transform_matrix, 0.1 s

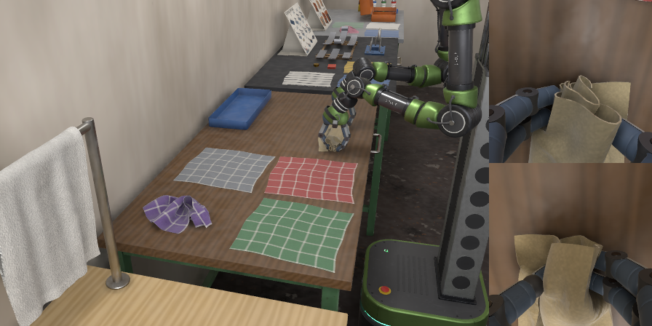R 388 -127 858, 0 0 -100, -100 1 0, 20, tips 0 -18 146, 12 20 147, -12 18 148. L 392 99 857, 0 0 -100, 100 -1 0, 22, tips 0 18 145, 12 -17 147, -12 -24 147. Base. Camera 252 1702 1585, 26 -86 -45, -96 -28 -3
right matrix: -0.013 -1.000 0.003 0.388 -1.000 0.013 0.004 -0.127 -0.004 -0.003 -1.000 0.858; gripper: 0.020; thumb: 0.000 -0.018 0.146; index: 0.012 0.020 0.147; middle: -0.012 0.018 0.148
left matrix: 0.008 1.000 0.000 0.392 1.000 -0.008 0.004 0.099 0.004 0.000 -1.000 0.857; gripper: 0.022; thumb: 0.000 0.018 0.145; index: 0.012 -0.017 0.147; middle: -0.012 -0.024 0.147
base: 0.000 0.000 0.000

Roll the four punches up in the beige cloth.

right matrix: -0.013 -1.000 0.003 0.388 -1.000 0.013 0.004 -0.127 -0.004 -0.003 -1.000 0.857; gripper: 0.009; thumb: 0.000 -0.012 0.146; index: 0.012 0.014 0.147; middle: -0.012 0.010 0.147
left matrix: 0.008 1.000 0.000 0.393 1.000 -0.008 0.004 0.099 0.004 0.000 -1.000 0.857; gripper: 0.013; thumb: 0.000 0.013 0.145; index: 0.012 -0.012 0.147; middle: -0.012 -0.018 0.147
